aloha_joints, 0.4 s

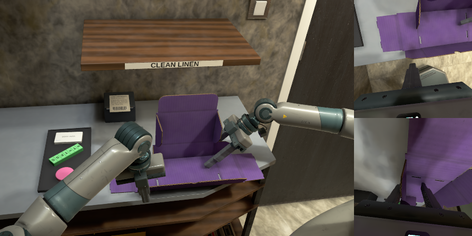R joints 70 44 -79 97 -86 49 -30, 666 -100 20, 19 65 -74, -96 27 -2, 57. L joints 63 41 -61 118 74 -97 55, 556 166 48, 12 -17 -98, -25 -96 13, 0. Torso joints 666. Base. Camera -70 409 827, 72 -37 -59, -42 -90 6
[1.108, 0.720, -1.063, 2.060, 1.292, -1.690, 0.956, 0.00, 1.217, 0.764, -1.386, 1.693, -1.500, 0.863, -0.528, 0.44, 0.666, 0.000, 0.000, 0.000]

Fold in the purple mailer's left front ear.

[1.117, 0.620, -1.079, 1.897, 1.181, -1.617, 0.879, 0.00, 1.207, 0.756, -1.406, 1.692, -1.543, 0.851, -0.515, 0.44, 0.665, 0.000, 0.000, 0.000]
